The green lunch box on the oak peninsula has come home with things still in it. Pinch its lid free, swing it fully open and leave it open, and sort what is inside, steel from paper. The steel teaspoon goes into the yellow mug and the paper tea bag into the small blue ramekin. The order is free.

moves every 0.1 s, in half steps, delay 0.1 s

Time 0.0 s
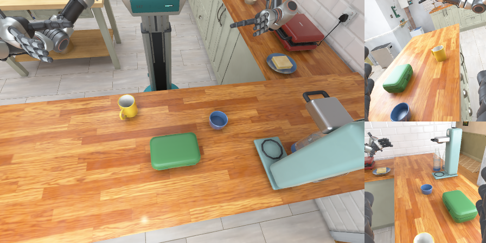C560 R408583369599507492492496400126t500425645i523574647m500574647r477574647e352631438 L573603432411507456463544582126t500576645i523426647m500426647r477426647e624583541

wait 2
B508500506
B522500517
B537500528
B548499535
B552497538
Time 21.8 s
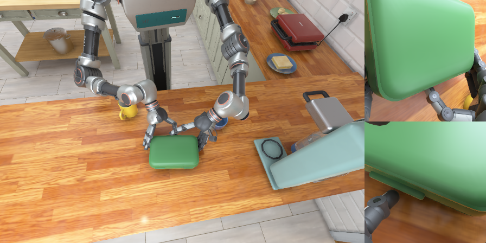C560 R491677331539570440413505451107t500458645i523602630m500583637r477602629e394655399 L513665325437571469424436509126t500576645i523424646m500422645r477428648e568623424

Ri500503498m500418498 Li500548507r500521505
Lr500520505
Ri500501498 Lr500519505
Ri500500499
Ri500499501 Lr500518504
hold
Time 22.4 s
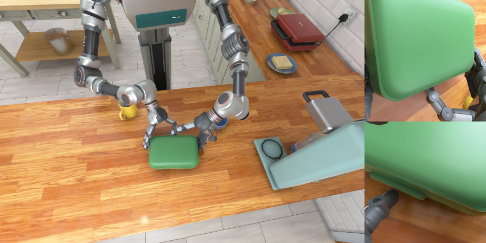C560 R491677331539570440413505451108t500458645i523603628m500584637r477602629e394655399 L513665325437571469424436509126t500576645i523425646m500423645r477429648e568623424

Lr500517504
Lr500516504
hold
Lr500515504
hold
Lr500514504
hold
Lr500513504
hold
Lr500512504
hold
Lr500512504
Lr500511504
Lr500511503
hold
Lr500510503
hold
Lr500509503
hold
Lr500509503
Lr500508503
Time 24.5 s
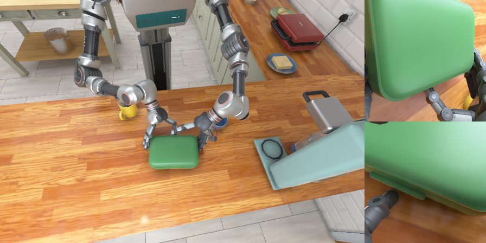C560 R491677331539570440413505451108t500458645i523602629m500584637r477602629e394655399 L513665325437571468424436508126t500576645i523424646m500423645r477428647e568623424

hold
hold
Lr500508502
Lr500507502
hold
hold
Lr500506502
hold
hold
Lr500505502
hold
hold
Lr500505502
hold
Lr500504502
hold
Lr500504501
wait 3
Lr500503501
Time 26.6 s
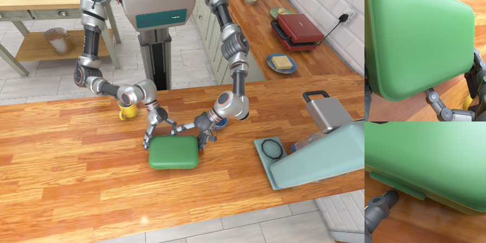C560 R491677331538570440413505451108t500458645i523602629m500584637r477602629e394655399 L513665325437571468424436508126t500575645i523424646m500423645r477427647e568623424

hold
hold
hold
hold
Lr500502501
hold
hold
hold
hold
Lr500502501
hold
hold
hold
hold
hold
Lr500501500
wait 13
Lr500501501
hold
hold
hold
hold
hold
hold
hold
hold
hold
hold
R538498503498488496500 L447500508r500502500
R540498499498492496500 L449504508
R540496501501492492500e524508502 L449506506
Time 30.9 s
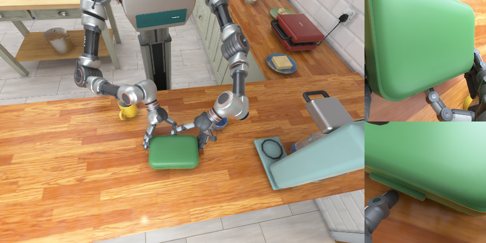C560 R491677330537569438412505453108t500458645i523602629m500584637r477602629e395655399 L513665325437571468424436508126t500576645i523424646m500423645r477426647e568624424

R538494501501492486500 L449510506r500501500
R538492501500490482500 L449514506
R536488499500490478500 L447516506
R536484497500492476500t500501500 L447518506
R537482495500492472500t500502499 L447520508
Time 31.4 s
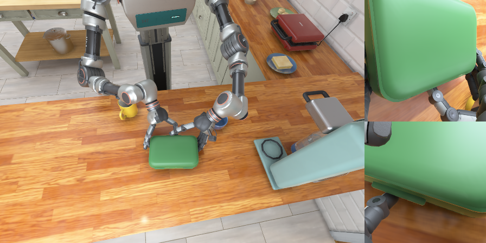C560 R492675330540566436410514458109t500457645i523602629m500584637r477602629e395658402 L513666324438571467423437510126t500576645i523425646m500423645r477427646e568624424

R534484497503492470500t500503499 L447518508r500499500
R532482499503490470500 L447516510
R532484501502488472500t500503499 L447512508
R532492505502488476500t500501500
hold
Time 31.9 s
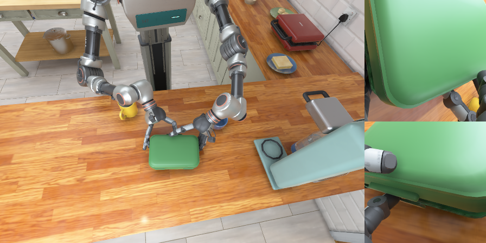C560 R491671328547559435412527460107t500460644i523602629m500584637r477602629e392659404 L513668324437571467423436509126t500576645i523425646m500424646r477426646e567625424

Li500546507
Rt500502499
hold
Rt500503498
R530500503t500503498 L453506508
R524502500t500503498 L459504507
R516504499t500503499 L465504507
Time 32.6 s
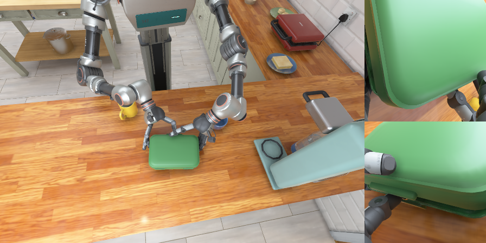C560 R491671328549558435413528460103t500463642i523602629m500583637r477602629e392659405 L513668325437570467424436510126t500576645i523426646m500425646r477426646e567625424

R508504499 L471502508
R504504496t500502500m500420497 L477500508i500542506
R502504498t500502500m500424495 L479498508i500539505m500542505
R502504500 L483496507i500536505m500538504r500497499
R504502498 L488494505i500532504m500535503r500496499
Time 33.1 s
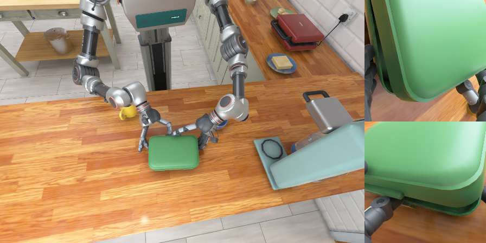C560 R486672326550558436414529459082t500465642i523602629m500565643r477602629e386658405 L515668325435569469426434510123t500576645i523435650m500435650r477428647e568626425

R502502498 L489492507i500529504m500531503r500496499
R500502498t500500501 L491490507i500525503m500528503r500499499
R500502500t500499501 L497484512i500521503m500524503r500501500
R500502500t500499501 L500476520i500518503m500520503
R502500502t500499501m500462490 L499470532i500514502m500517503
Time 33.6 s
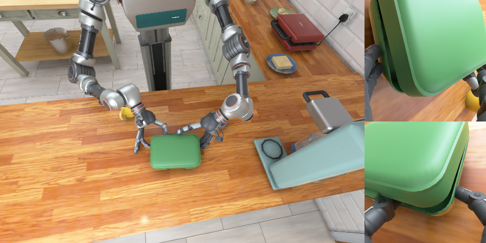C560 R481673325552557437415531458055t500463643i523602629m500536645r477602629e382657406 L520665327433567470427432510118t500576645i523441651m500440651r477426646e573626427

R502500502t500499501m500469491 L498464542i500510502m500513502
Rt500499501m500475493 L500460552i500507501m500509502
Rt500499501m500481495 L501458558i500504501m500506501
Rt500499501m500488497r500499501 L505458559i500501500m500502501
Rt500499501m500494499 L507460555500504504500i500499500m500499500
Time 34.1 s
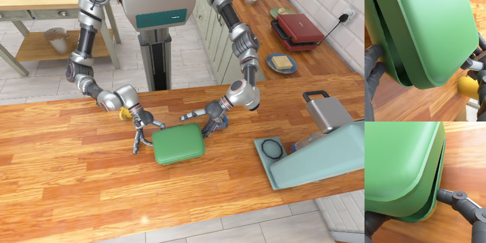C560 R481673325554557438416533456040t500461644i523602629m500518643r477603629e381656406 L522657338431566470428431511116t500576645i523440651m500442652r477426646e585627435

Rm500502501 L508466545i500497499m500495499
Rt500499501m500508503r500500501 L507476533i500494498m500489497
Rt500499500m500514503r500501500 L503488516i500491497m500487496
Rm500520503 L502496504i500490497m500488496
Rm500518502 Li500492497
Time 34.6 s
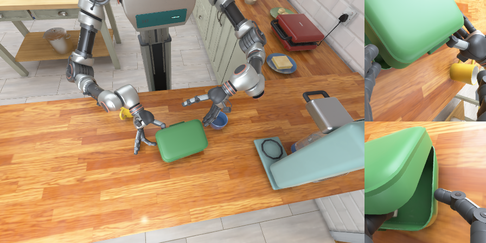C560 R482672325555556438416532456044t500459645i523602629m500521644r477603629e381656406 L524649348430565471430430512124t500576645i523434649m500434650r477426646e594627441

Rt500499500m500513501
Rr500499501
Rr500501499
Rm500502500
hold
hold
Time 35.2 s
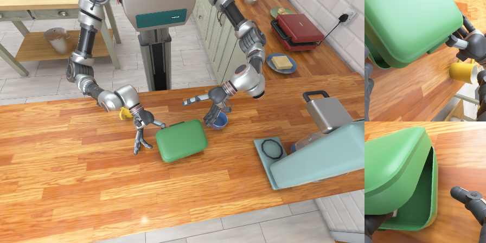C560 R481673325555556438416532456064t500459645i523602629m500540646r477601630e381656406 L524649348430565471430430512126t500576645i523426646m500427647r477426646e594627441

hold
Rr500502498
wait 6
Rr500503497
Rt500500499
Rr500503496
hold
Rt500499500
Rr500504495
hold
Rr500505494
Rr500505494
Rr500505494
Rr500503497
Rr500502498
Rr500501499
Rt500500501
Rr500502498
hold
Rt500501500r500503497
hold
Rr500504496
hold
Rr500504495
Rr500504495
Rr500504496
Rr500502498
Rr500499501
hold
hold
Rr500501499
Rt500500499
Rr500502498
Rr500503497
Rr500503496
Rr500504496
Rr500506494
Rr500506493
Rt500500501r500507493
Rr500507493
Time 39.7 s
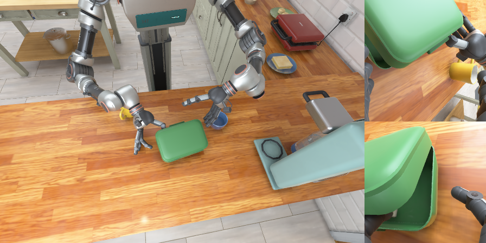C560 R481672325555556438416532456064t500459644i523602629m500540646r477601631e381656406 L524649348430565471430430512126t500576645i523426646m500427647r477426646e594627441

Rr500507492
Rr500504496
Rr500502498
Rr500501499
hold
Rr500501499 Li500497499r500497499
Li500489495r500489495
Li500482491r500481490
Li500478487r500478486
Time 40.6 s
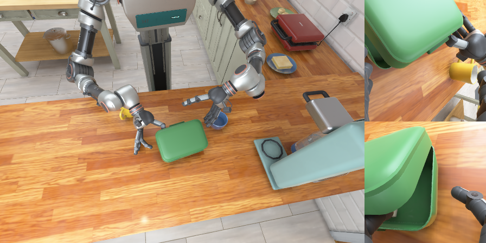C560 R481673325555556438416532456064t500458645i523602629m500540646r477602630e381656406 L524649348430565471430430512126t500576645i523420644m500427647r477419644e594627441

Li500484489r500482487
Li500489491
Li500494495
Lr500497498
hold
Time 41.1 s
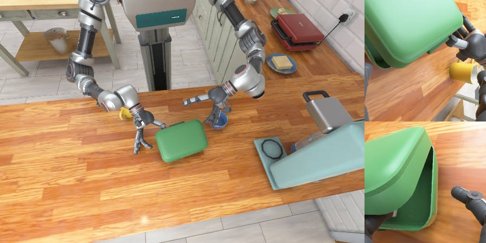C560 R481672325555556438416532456064t500458645i523602629m500540646r477602630e381656406 L524649348430565471430430512126t500576645i523398630m500427647r477398630e594627441

hold
hold
hold
hold
hold
Rt500500499
hold
hold
Rt500499500
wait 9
Rt500500501
hold
hold
Rt500501500
hold
R500494502 L500502500498502498500t500496500m500504500
R501478506500498500500 L500506500495504494500t500490500m500509500
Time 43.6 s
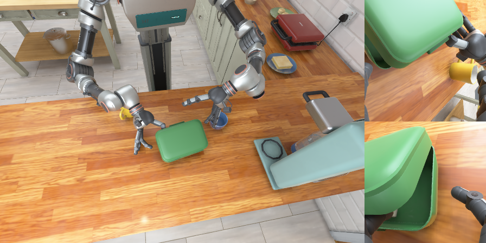C560 R481672325555556438416532456064t500458645i523602629m500540646r477602630e381656406 L524649348430565471429430513126t500575645i523398629m500428647r477397629e594627441

R503460506 L502510500491508487500t500488500m500511500
R504446502498498502500 L504512502487510483500t500490499m500510499
R504438494498496502500 L504514502487510483500t500492499m500509499
R510434481500494502500 L502514500487512483500t500493499m500503499
R515436465500494504500e528472458 L502514500486512481500t500498500m500501500
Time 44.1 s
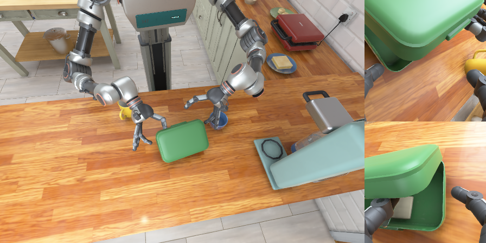C560 R483657324556556439418531452064t500458645i523602629m500540646r477602630e382651400 L525653349437572470422443527100t500560645i523398629m500443647r477397629e595625441

R520442452500496504500 L502516500486510481500t500496502i500501501m500514501r500502502
R523452442500496502500 L504516502488510481500t500502500i500500499m500502500r500501500
R528462436 L504514502488512481500t500499500m500503500
R526472432498498500500 L504514500488512481500t500498499m500495499r500499499
R524482436 L502516502488512481500
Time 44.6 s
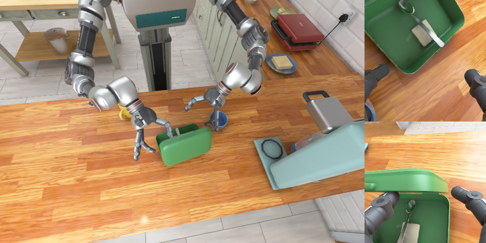C560 R489645308557557441419529449064t500458645i523602629m500540646r477602630e394642388 L526657349448578466417463542094t500559645i523401632m500447647r477401632e596623441

R521492446 L502516502486512481500i500498498r500497498
R518498455 L504514502485512483500r500496497
R513500469 L504514502487510483500i500498498r500498498
R505500484 L502518498487510483500i500495496
L500522496487510483500r500499499
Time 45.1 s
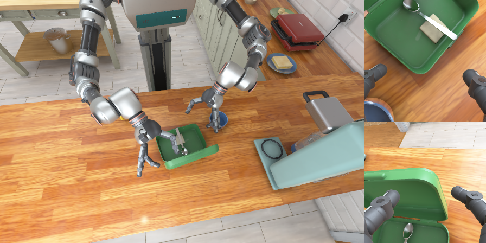C560 R494644297557557441419529449064t500458645i523602629m500540646r477602630e401638384 L527662349458582460418484555094t500557645i523402634m500445646r477399631e597622441

R500500500 L499526494489510483500
L499530490489510485500
L499534488491508487500
L499534488491506487500
L497534486491506487500
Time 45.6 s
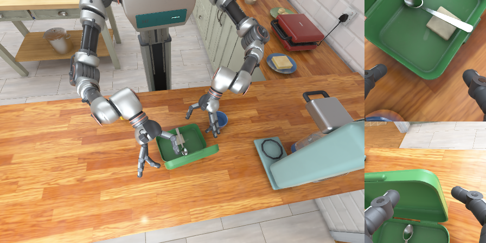C560 R494644297557557441419529449064t500458645i523602629m500540646r477602630e401638384 L527670346465583456421500562094t500557645i523398630m500445646r477399630e595623440

L497534488491508487500
L499530488491508489500
L499524492493504491500
hold
hold
